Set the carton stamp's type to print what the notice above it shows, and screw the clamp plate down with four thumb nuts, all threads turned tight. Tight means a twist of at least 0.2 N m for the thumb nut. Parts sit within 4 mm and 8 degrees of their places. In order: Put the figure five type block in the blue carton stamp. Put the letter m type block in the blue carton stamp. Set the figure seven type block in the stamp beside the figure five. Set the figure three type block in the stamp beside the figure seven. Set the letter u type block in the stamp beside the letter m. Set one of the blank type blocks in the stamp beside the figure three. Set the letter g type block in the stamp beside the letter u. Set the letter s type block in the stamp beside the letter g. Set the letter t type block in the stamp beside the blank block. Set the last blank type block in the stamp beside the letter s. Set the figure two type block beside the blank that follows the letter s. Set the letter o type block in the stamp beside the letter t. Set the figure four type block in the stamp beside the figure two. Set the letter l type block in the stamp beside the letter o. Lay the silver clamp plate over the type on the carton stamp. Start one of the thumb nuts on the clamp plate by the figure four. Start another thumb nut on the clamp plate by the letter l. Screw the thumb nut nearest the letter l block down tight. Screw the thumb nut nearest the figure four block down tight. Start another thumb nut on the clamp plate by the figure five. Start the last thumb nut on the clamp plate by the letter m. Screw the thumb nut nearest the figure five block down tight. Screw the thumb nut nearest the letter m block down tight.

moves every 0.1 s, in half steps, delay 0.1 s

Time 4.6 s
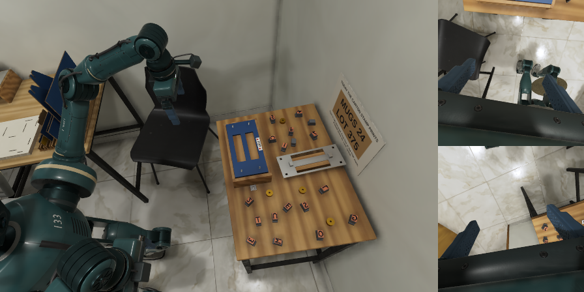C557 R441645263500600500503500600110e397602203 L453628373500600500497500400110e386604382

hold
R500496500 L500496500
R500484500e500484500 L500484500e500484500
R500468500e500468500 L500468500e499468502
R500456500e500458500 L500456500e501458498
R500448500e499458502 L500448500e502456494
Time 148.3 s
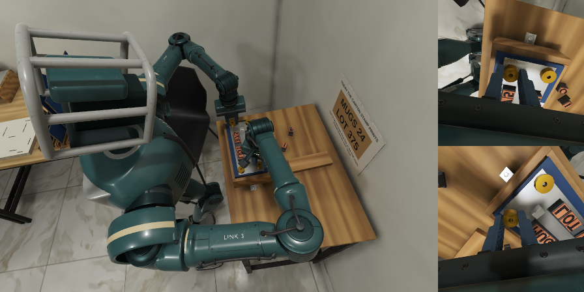C557 R513692352500600500411500545024e524627279 L489691402500600500600500510023e445637463

R500514503 L496514505
R499510502500498500500 L499510502
R500508500 L500508500
R500506500502508501500 L500510500500510503500
R500504500502550501500e500496497 L500510500499550502500
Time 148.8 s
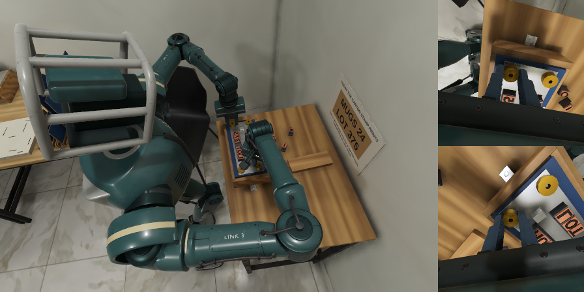C557 R513695353500600500410500543024e524629279 L489693403500600500600500509023e444637463

R500504500502594501500 L500510500500594500500
R500504500500616503500 L500510500500616500500e504496498
R499504502500620503500 L500510500500620503500
R499504502502620501500 L499510502500620503500
R499504502502620501500 L499508502500620500500
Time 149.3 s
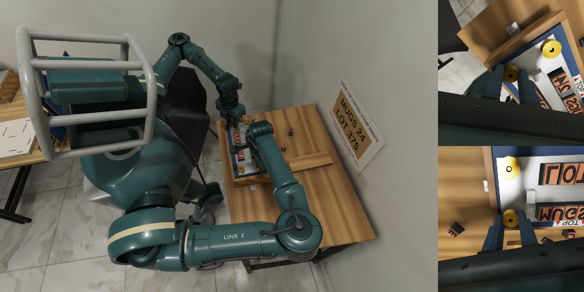C557 R513695353500600500479500598024e524628279 L489694402500600500568500427024e444637463

R499504502502620501500 L499504502499620502500
R498504503502622501500 L498504503499620502500
R498504503502622501500 L498504503499620502500e500492500
R498504503502620501500 L498504503500620500500
R499504504504620501500 L496504505500622500500
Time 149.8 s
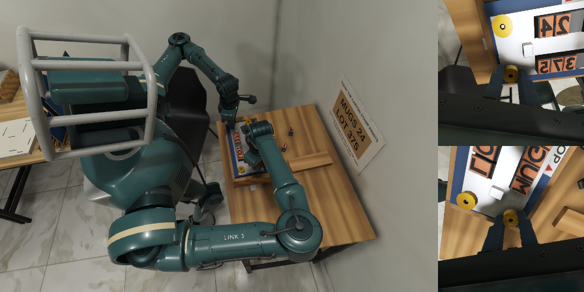C557 R513695352500600499579500561024e524628279 L489694402500600500463500407023e445637463

R499504504503620500500e500496500 L498504506499620502500
R499504504502622501500 L498504506500620503500
R499504504502622501500 L498504506502620501500
R501504506502620501500 L499504507500620500500
R501504506502620501500 L499504507500620500500
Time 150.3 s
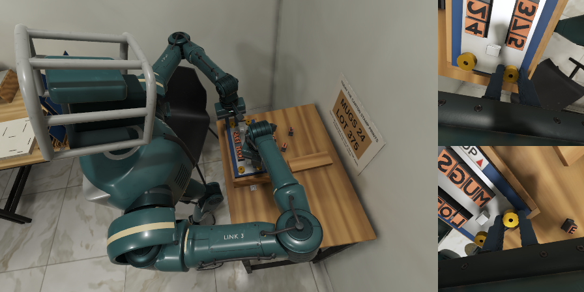C557 R512695352500600500589500455024e524628279 L489694402500600499400500493023e445636463

R502504504503622500500 L499504507502620501500e503494500
R502502504503622500500e500496497 L501504508502620501500
R502502504502622501500 L501504508500620500500
R502502504502620501500 L501504508500620500500
R503502502502620501500 L502504507500620500500
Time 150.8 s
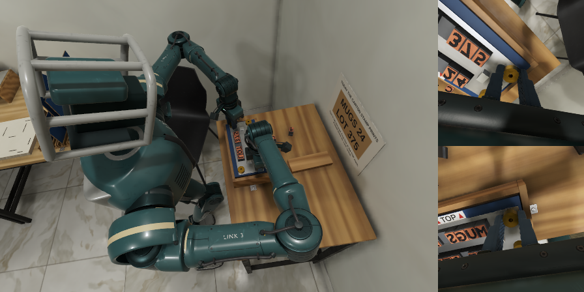C557 R512695352500600500498500400024e524627280 L489694402499600499451500587023e444635463

R503502502502620501500 L502504507500618500500e500492500
R503502502502620501500 L504504505500618500500
R502502501500610500500 L504504505498612499500
R502502501500570500500 L504504505498572499500
L502502504500526500500
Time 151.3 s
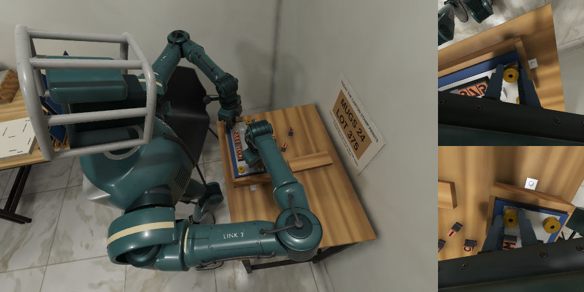C557 R512695353500600500412500452024e524627280 L489694402499600500551500586023e444634463

R502502501500504500500
hold
R502502501500500500512 L503504502500500500512
hold
R500502500
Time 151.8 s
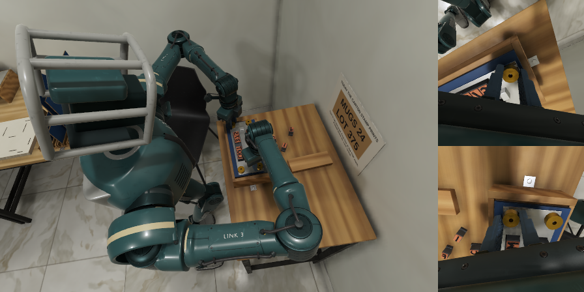C557 R512695353500600500410500457032e524627280 L489694403499600500556500583029e444635463

hold
R500500500500492500500 L500498500500492500500
R500500500500450500500 L500498500500450500500
R500500500500406500500 L500500500500404500500
R500500500501384498500 L500500500502384501500
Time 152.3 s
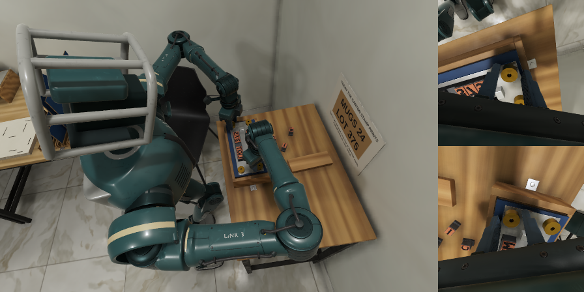C557 R512695353500600500424500435036e524628280 L489694403499600500532501595035e444635463

R500500500501380498500 L499500502502382501500e500498500
R500500500500380500500 L500500500503380500500
R500500500498382499500 L500500500501380498500
R500500500498380499500e500492500 L500500500500380500500
R500500500500380500500 L500500500500382500500
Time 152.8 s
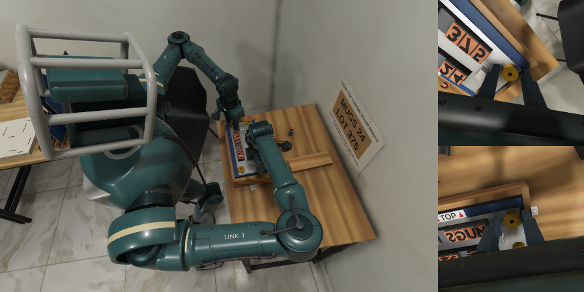C557 R512695353500600500525500403036e524628279 L489694403500600500429500570035e444636463

R500500500500380500500 L500500500502382501500e504498498
R500500500501382498500 L500500500502382501500
R500500500501380498500 L500500500503380500500
R500500500500380500500 L500500500503380500500
R500500500498382499500 L500500500500380500500
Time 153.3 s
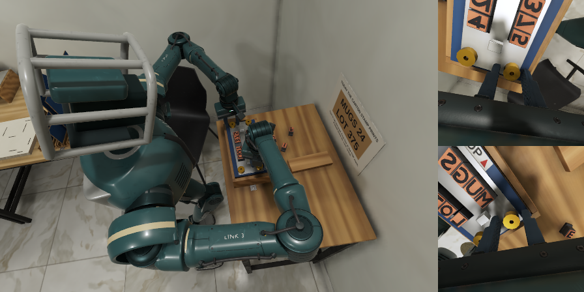C557 R512695353500600501598500481036e524628279 L489694403499600500406499467035e444636463

R500500500498382499500 L500500500500380500500e496500502
R500500500500380500500 L500500500500380500500
R500500500500380500500 L500500500501382498500
R500500500500380500500 L500500500500380500500e501496498
R500500500500380500500 L500500500500380500500
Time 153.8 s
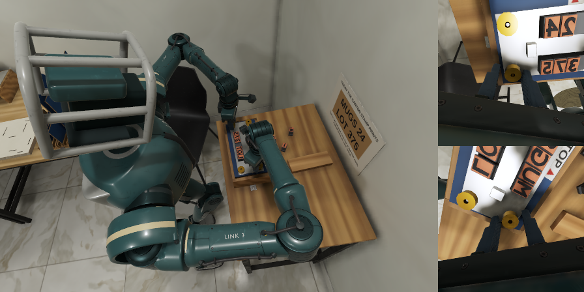C557 R512695353500600500560500580036e524628279 L489694403500600500490500401035e444637463

R500500500501382498500 L500500500502382501500
R500500500501382498500e500494497 L500500500502382501500
R500500500498380499500 L500500500500380500500
R500498500498380499500 L500500500501380498500e501496498
R500498500500380500500 L500500500503380500500
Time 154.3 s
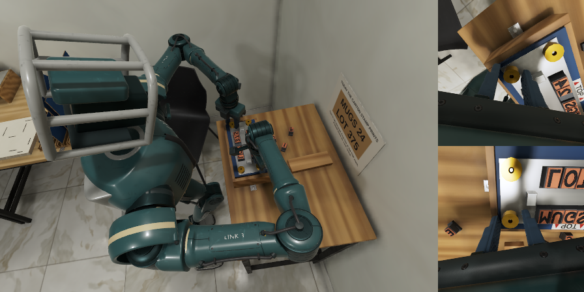C557 R512695353500600500453500589036e524628279 L489694403499600500585501448035e444638463

R500502500500390500500 L500500500500388500500
R500502500498432499500 L500500500500430500500
R500500500498474499500
R500498500 L500500500
hold
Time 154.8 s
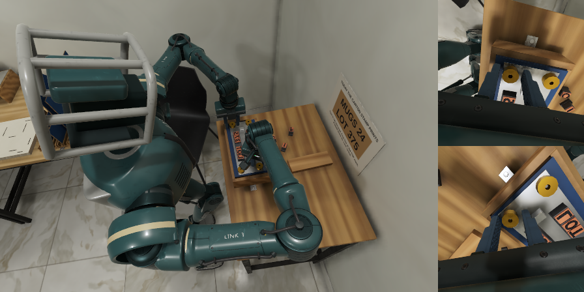C557 R512695353500600500409500542036e524628280 L489694403499600500600501510035e444638463

R500500500502502501481 L500500500500500500481
hold
R500500500500500500500
hold
R499500502500508500500 L500500500500508500500
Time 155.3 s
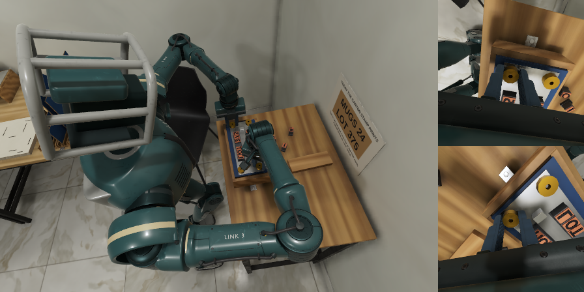C557 R512695353500600500409500543024e524628279 L489694403499600500600501510024e444638463

R499500502500550500500 L500500500500550500500
R499500502500594500490 L500500500498596499490
R499500502500616500500 L500500500497616500500
R499500502502620501500 L499500502499618502500e499494502
R499500502502620501500 L497500500500618500500
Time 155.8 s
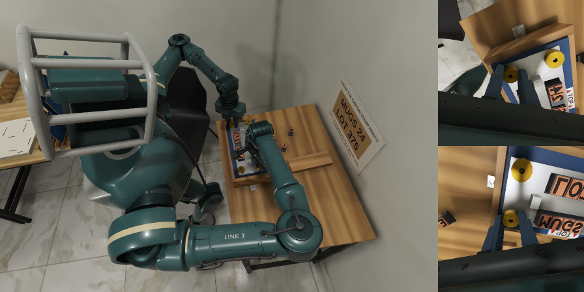C557 R513695353500600500458500591024e524629279 L489694403500600500582500443024e444638463

R499500502500620500500 L496500502500620500500
R499500502500620500500e500496500 L496500502499620502500
R499500502502618501500 L495500504499618502500
R498500503502618501500 L496500505499620502500e500490500
R499500504500620500500 L496500505500620503500
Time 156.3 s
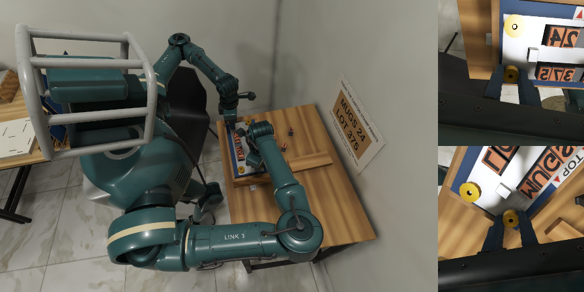C557 R513695352500600500564500577024e524628279 L490694402500600499484499401024e444637463

R500500503500620500500e500492500 L495500506502618501500
R500500503500620500500 L497500508502618501500
R500500503500620500500 L497500508502620501500
R500500503502620501500 L498500509502620501500
R500500503502620501500 L498500509502618501500
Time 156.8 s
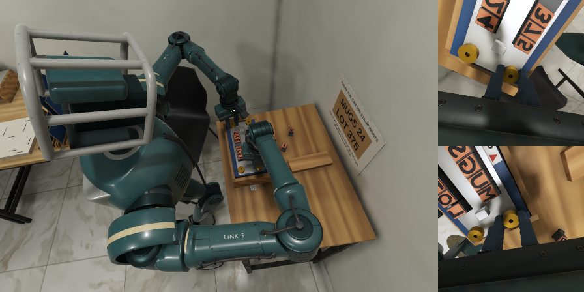C557 R512695352500600500597500476024e524628280 L489694402500600499404499472023e444636463

R500500503500618500500 L500500510500618500500
R500500503500618500500 L500500510500618500500
R500500503502620501500 L500500510501618498500e496492502
R500500503502620501500 L503500510501618498500e499490502
R500500503500620500500 L503500510501618498500e500492500
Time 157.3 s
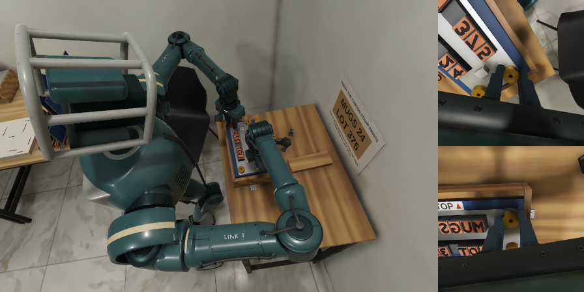C557 R512695352500600500520500402024e524628279 L489694402499600499433500574023e444636463

R500500503500620500500e500494500 L504500508500618497500
R500500503502620501500 L504500508498620499500
R500500503502618501500 L505500506498618499500
R500500503502610501500 L504500505498610499500
R500500503500570500500 L505500504498568499500
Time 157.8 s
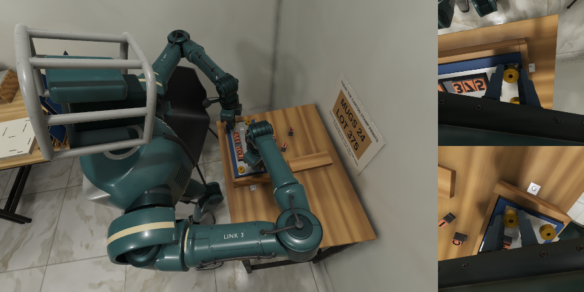C557 R512695352500600500421500439024e524627280 L488694402499600500537500593023e445634463

L505500504498524499500
hold
hold
R500500503503500500512 L503500502500498500512
hold
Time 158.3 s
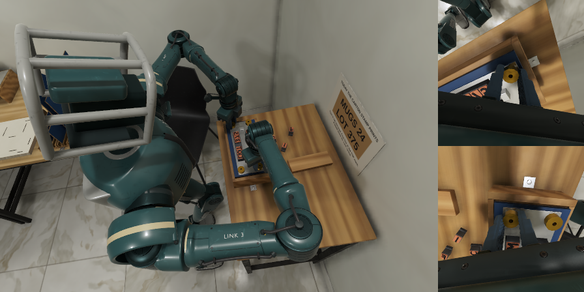C557 R512695352500600500410500457024e524628280 L489694402499600500556501583024e444634463

hold
hold
R500500500500490500500 L500500500500492500500
R500500500498450499500 L500500500501450498500
R500500500498406499500 L500500500501406498500
